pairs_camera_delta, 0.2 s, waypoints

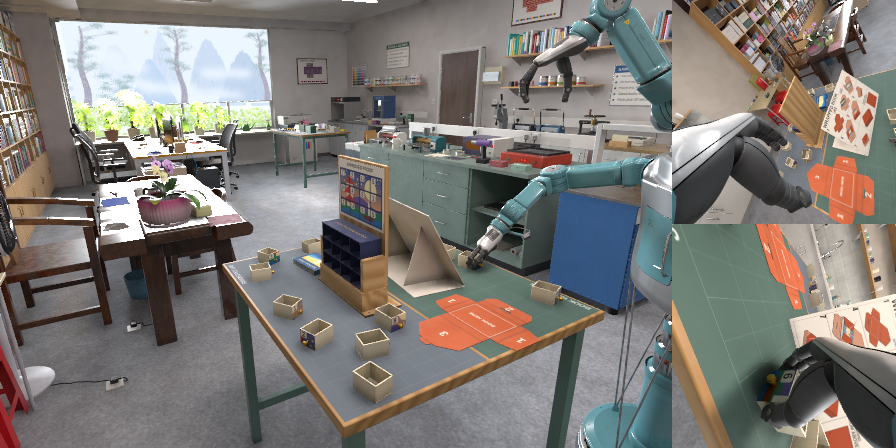R 510 140 1517, -27 78 57, -72 23 -65, 49, tips 15 14 124, 21 78 125, 4 79 125. L 512 -310 1021, 2 95 31, 98 4 -20, 72, tips 15 -4 125, 21 -90 126, 4 -92 125. Base. Camera 628, -3 -95 -30

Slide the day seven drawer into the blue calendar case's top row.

R: position x=+0 y=-3 z=-1 grip=-16 thumb thumb_x=+1 thumb_y=+19 thumb_z=-3 index index_x=+0 index_y=-13 index_z=-2 middle middle_x=+0 middle_y=-8 middle_z=-2 | L: position x=+0 y=+0 z=+0 rotation rx=+0.8 ry=+0.7 rz=+1.0 grip=-2 index index_x=+0 index_y=+0 index_z=+0 middle middle_x=+0 middle_y=+1 middle_z=+0 | base forward=+0 left=+0 turn_left=+0.0
